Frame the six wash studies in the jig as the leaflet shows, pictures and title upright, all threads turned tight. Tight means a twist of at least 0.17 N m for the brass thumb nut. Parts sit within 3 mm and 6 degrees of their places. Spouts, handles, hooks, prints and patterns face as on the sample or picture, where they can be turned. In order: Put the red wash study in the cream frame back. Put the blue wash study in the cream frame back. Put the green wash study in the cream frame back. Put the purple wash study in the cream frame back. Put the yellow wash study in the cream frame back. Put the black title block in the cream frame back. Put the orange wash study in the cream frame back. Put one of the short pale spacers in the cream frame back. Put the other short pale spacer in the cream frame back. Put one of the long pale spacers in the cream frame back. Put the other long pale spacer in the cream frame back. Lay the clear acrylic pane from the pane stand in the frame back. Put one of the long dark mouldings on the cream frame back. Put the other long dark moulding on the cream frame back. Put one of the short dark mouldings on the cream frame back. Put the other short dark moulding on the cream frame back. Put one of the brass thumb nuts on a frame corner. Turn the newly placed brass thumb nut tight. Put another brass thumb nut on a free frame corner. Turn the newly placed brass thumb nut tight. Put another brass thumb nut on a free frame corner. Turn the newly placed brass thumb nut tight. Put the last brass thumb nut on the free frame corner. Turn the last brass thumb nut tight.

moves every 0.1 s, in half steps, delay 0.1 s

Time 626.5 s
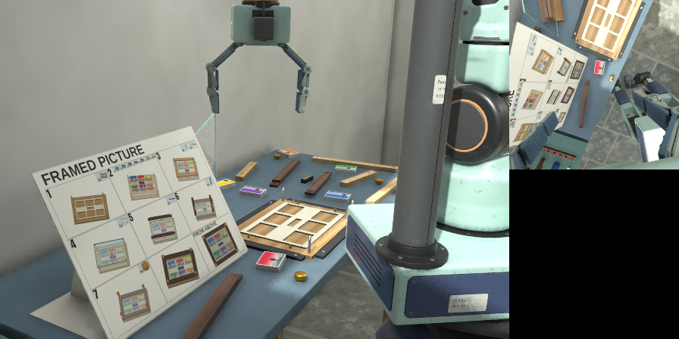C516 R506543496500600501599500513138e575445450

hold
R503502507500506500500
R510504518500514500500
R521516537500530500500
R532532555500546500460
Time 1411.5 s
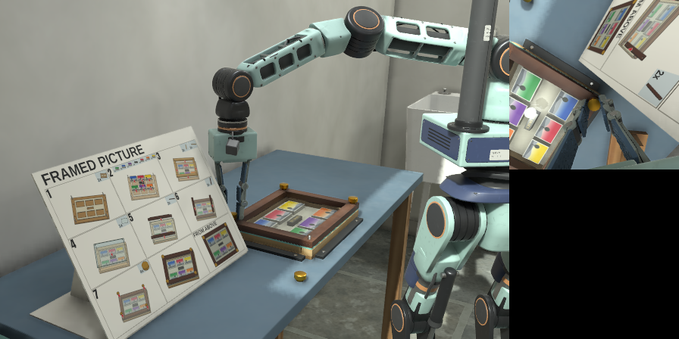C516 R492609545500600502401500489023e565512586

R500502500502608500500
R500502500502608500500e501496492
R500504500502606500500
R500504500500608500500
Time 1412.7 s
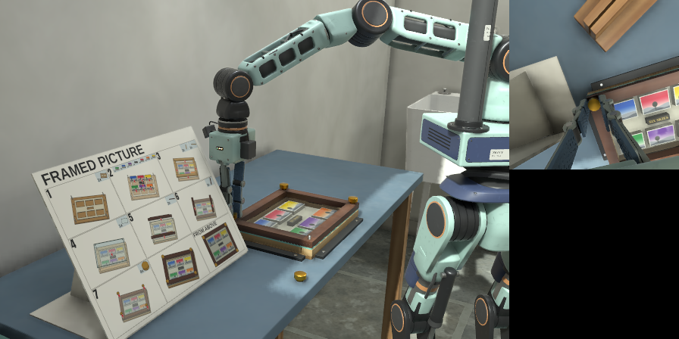C516 R492608545499600502569499573023e566507579

R502506500502606498500
R502506500502600498500
R502506500502564498500
R502506500502522498500
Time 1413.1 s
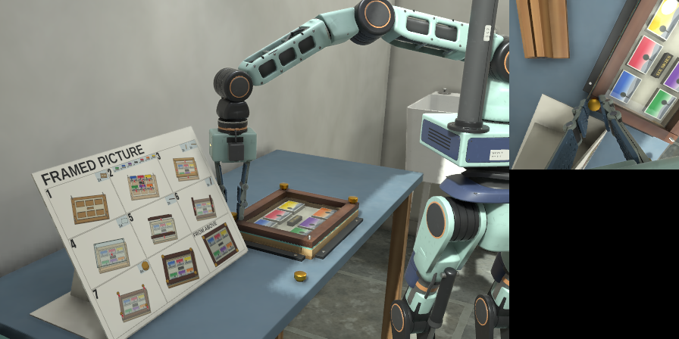C516 R492608544500600502599500514023e567506576

hold
hold
R500500500500500500500
hold
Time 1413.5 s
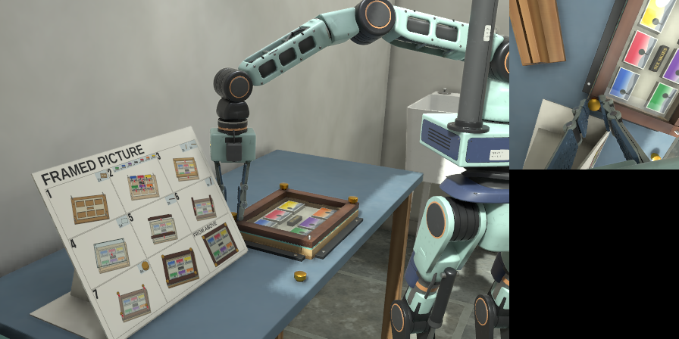C516 R492608544500600502599500512023e567506575

hold
hold
R500500500500500500510
R500500500500500500509
hold
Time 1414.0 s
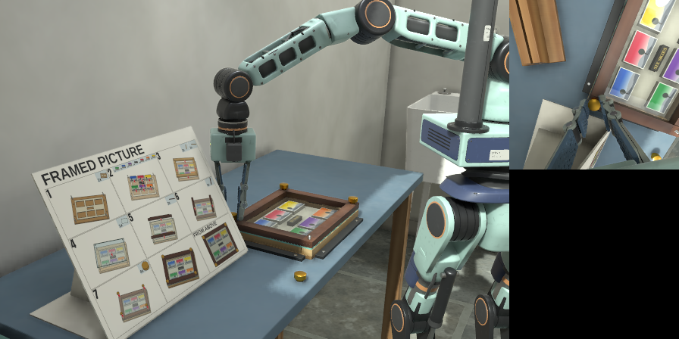C516 R492608544500600502599500512031e567506575

hold
R500500500500496500500
R502502500500458498500
R504504503500410498500
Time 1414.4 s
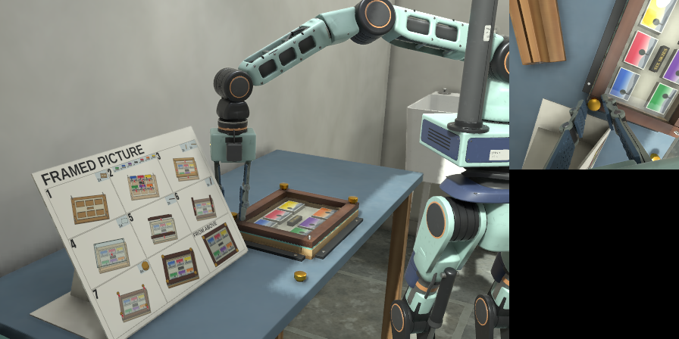C516 R492608544500600502597499525032e567506576

R502504500498386500500
R500502500498384500500
R500500500500384500500
R500500500500380500500
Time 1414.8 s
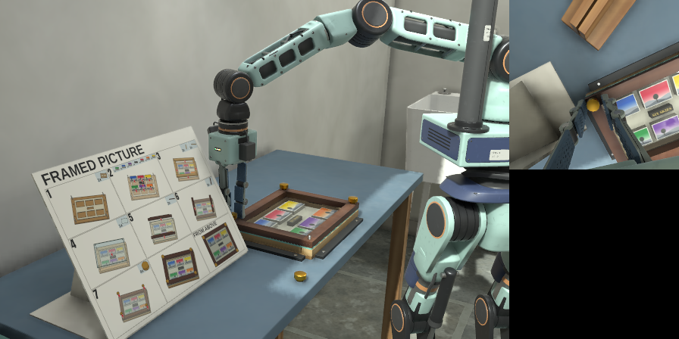C516 R492609545500600502544498590032e566507579

R502500500500380500500
R500500500498382500500
R500500500498380498500
R498500502500382500500e495514518
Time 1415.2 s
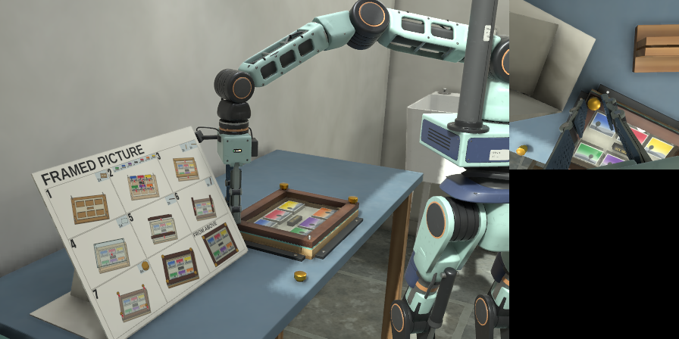C516 R493609545500600502457498590032e565509582

R500498500500384500500
R502500500500380500500
R498500500500380500500
R498500498500382500500
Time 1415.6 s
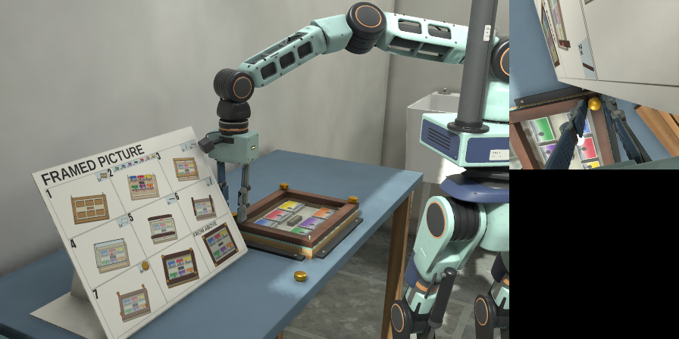C516 R492609545500600502403499523032e565511585

R500500500500382500500
R502500500500382500500
R500498500498384500500e496516516
R498498500498382500500
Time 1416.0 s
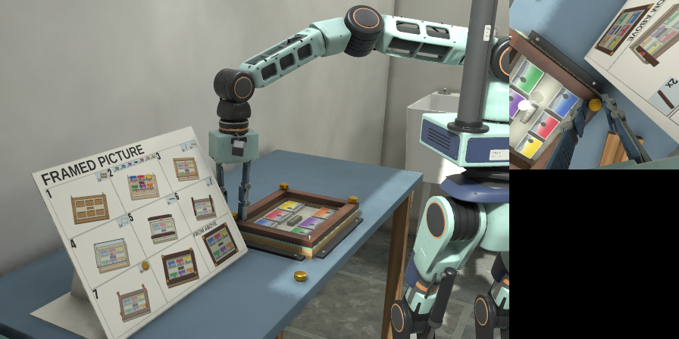C516 R493609545500600502421501439032e564514588

R498500502500382500500
R498500500500384500479
R498500498500420500500
hold
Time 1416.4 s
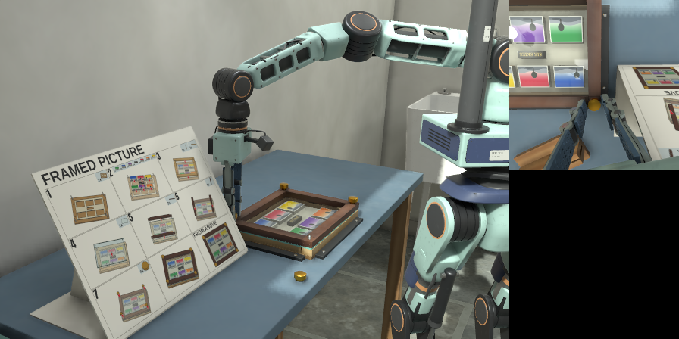C516 R492609545500600502486502401025e564516589

R500500498500494500500
hold
hold
hold
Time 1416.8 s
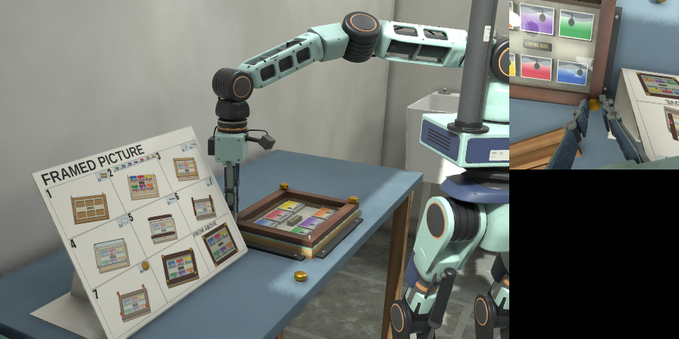C516 R492609545500600502489502401023e564516589

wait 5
R500502498500546500500
R500502498500590500500
R500502498500606500500
R502502498500608500500e499496496
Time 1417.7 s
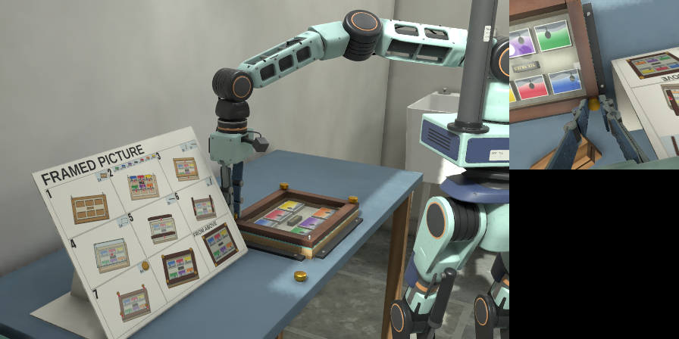C516 R492609545500600502440501420023e564514587

R502502498500608500500
R500502498502610500500
R500502498502606500500
R500502498500606500500
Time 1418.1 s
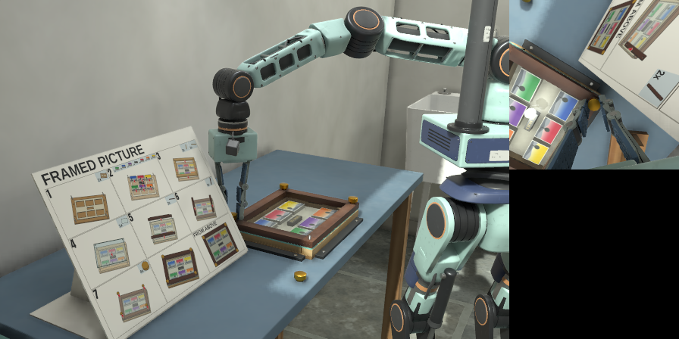C516 R492609545500600502401500489023e565513586

R500502498500608500500
R500504498500608500500e501496494
R500504498500608500500
R500504500500608500500
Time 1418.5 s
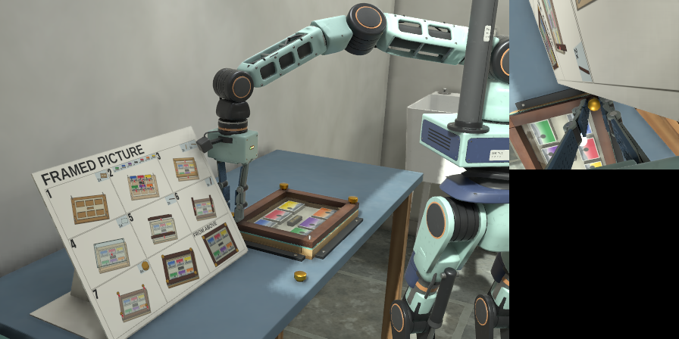C516 R492609544500600502424498565023e565511584

R500504500500606500500
R500504500500606500500
R500504500502606500500
R500504500502608500500
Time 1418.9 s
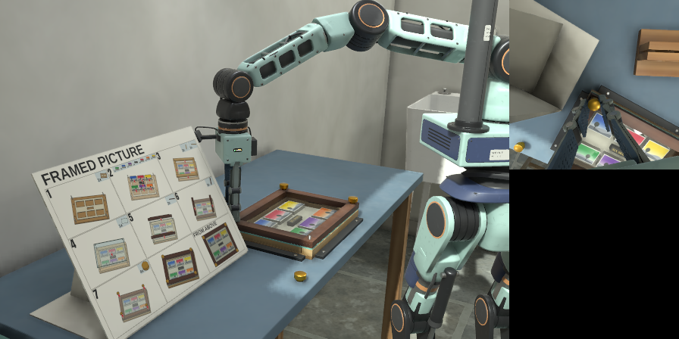C516 R492609544500600502494498600023e566509581

R500506500502608500500
R500506500502608500500e501500490
R500506500502606500500
R502506500502608500500
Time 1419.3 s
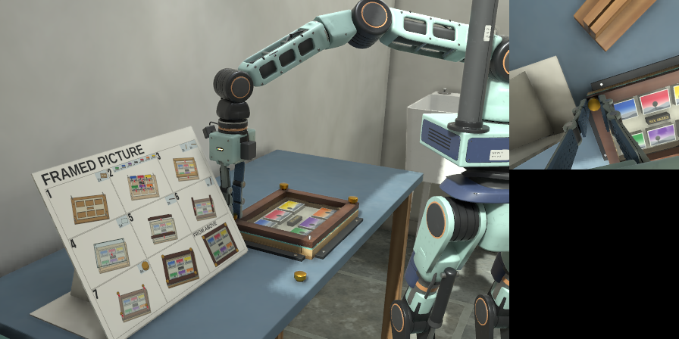C516 R492609544500600502568499573023e566508579

R502506500502608500500
R502506500500600498500
R502506500500564498500
hold
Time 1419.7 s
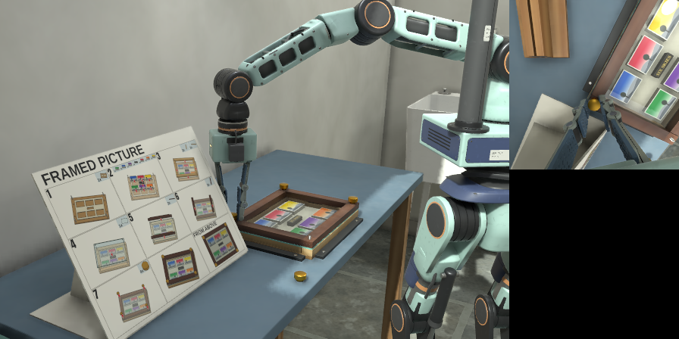C516 R492608544500600502599500514023e567506576

hold
hold
R500500500500500500500
hold
hold
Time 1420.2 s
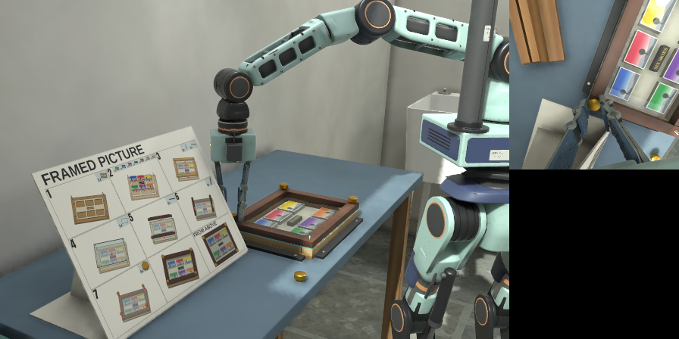C516 R492608544500600502599500513023e567506576

hold
R500500500500500500510
R500500500500500500509
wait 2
R500502502500482500500
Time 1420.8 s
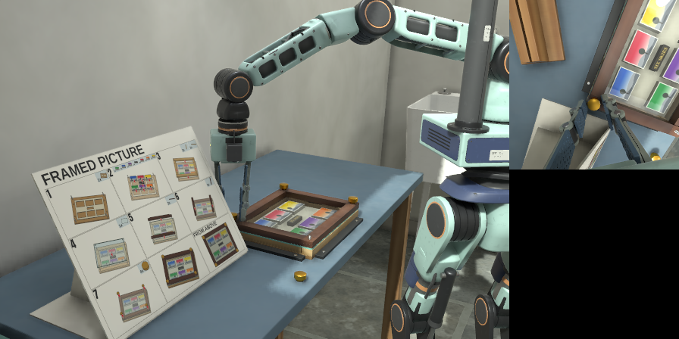C516 R492608544500600502599500513032e567506576

R502504502500440500500
R504504503500404498500
R502502500500390500500
R500502500500388500500
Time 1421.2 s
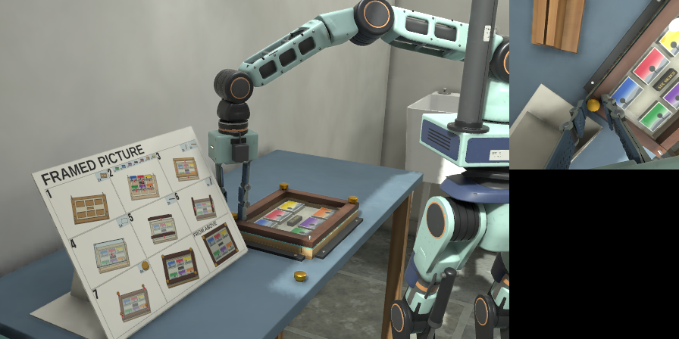C516 R492609545500600502581499559032e566507578

R502502498500388500500
R500502500500388500500
R498502502498390500500
R500502500498390498500
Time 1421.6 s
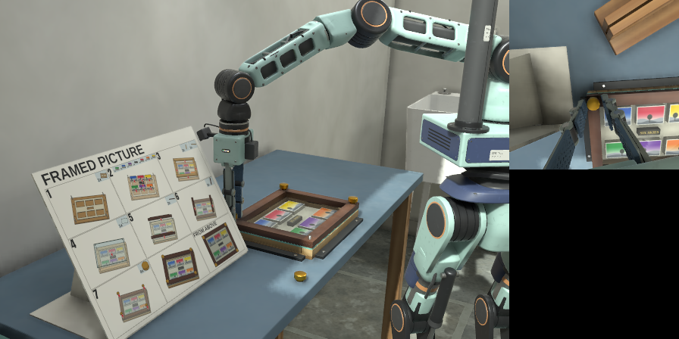C516 R492609544499600502509498600032e566508581

R500500500500388500500
R498500500500386500500e496514516
R500500500500388500500
R500502500498390500500
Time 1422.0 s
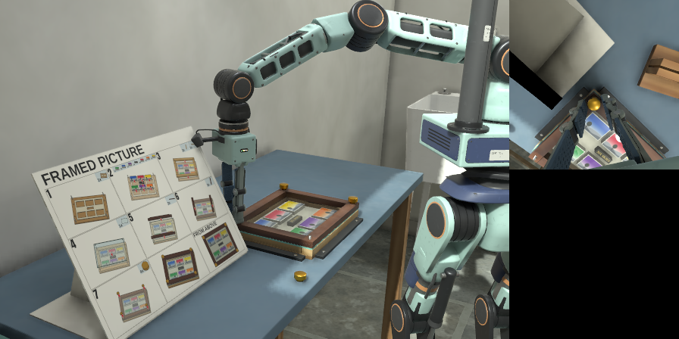C516 R493609544500600502432498573032e565511584

R500500500498388500500
R500500500500390500500
R500500500500390500500
R500500500500390500500
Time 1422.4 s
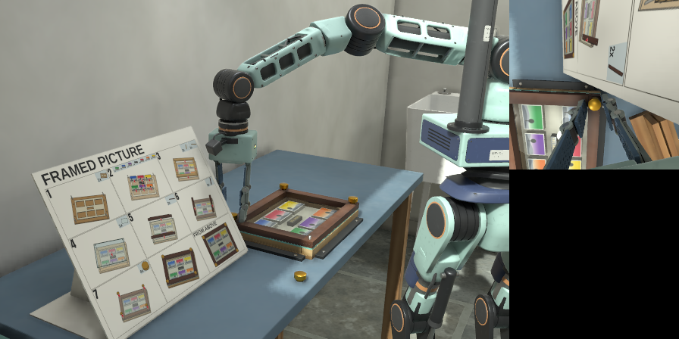C516 R493609544500600502400500499032e565513586

R498500500500390500500
R498500500500388500500
R498500500500390500500e497516510
R498500500498408500480
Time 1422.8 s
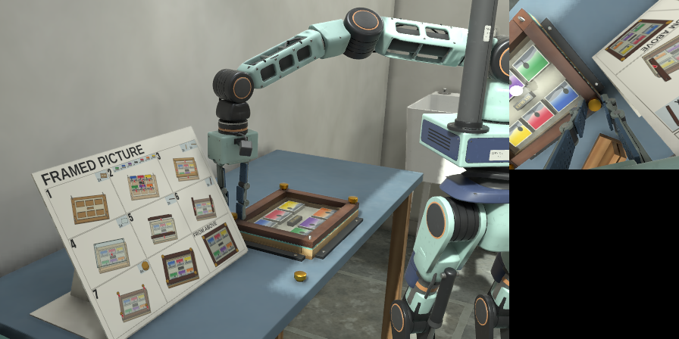C516 R492609544500600503434502425032e564515588

R498500500498448500500
hold
hold
hold
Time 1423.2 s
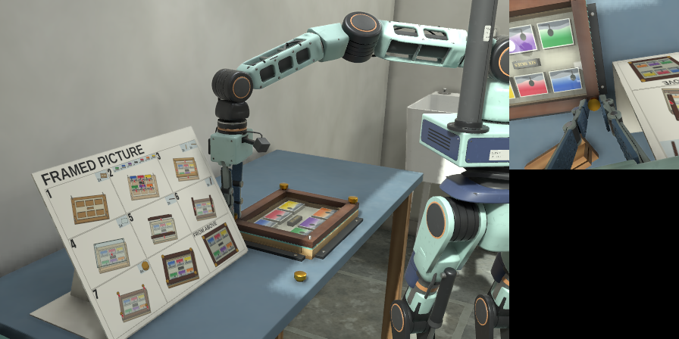C516 R492609544500600502462502408024e564516588

hold
hold
hold
R500500500502544500500
R500500500502586500500
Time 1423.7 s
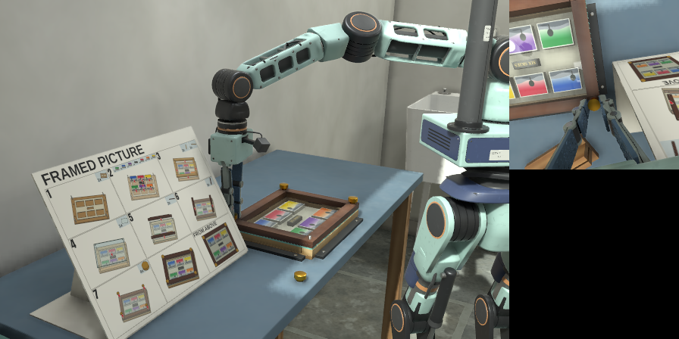C516 R492609544500600502458502409023e564516588

R500500500502602500500
R500502500502602500500
R500502498502604500500
R500502498502604500500e503496494
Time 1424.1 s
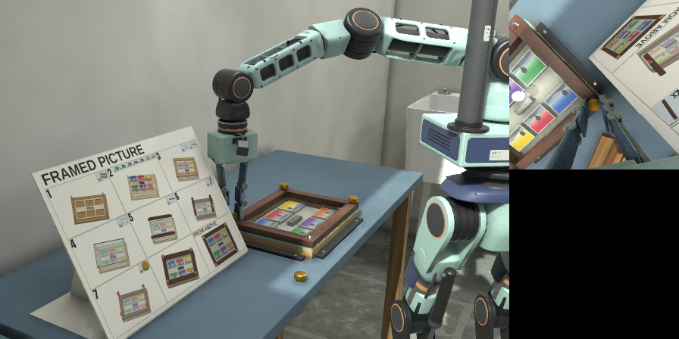C516 R492609545500600502407500463023e565513586

R500502498500604500500
R500502500500602500500
R500502500500604500500
R500502498500604500500
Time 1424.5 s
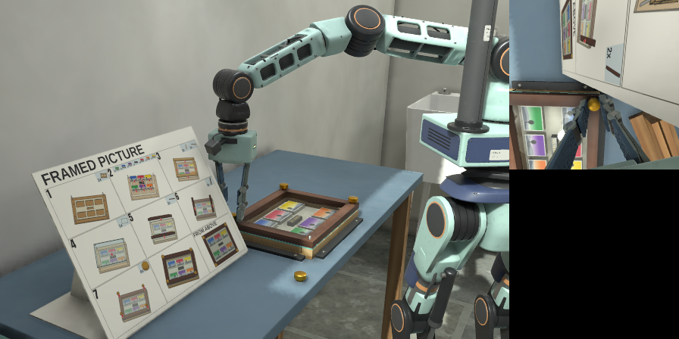C516 R492609545500600502408499540023e565512584

R500502498500604500500
R500502500500602500500
R500504500500602500500
R500504500502602500500
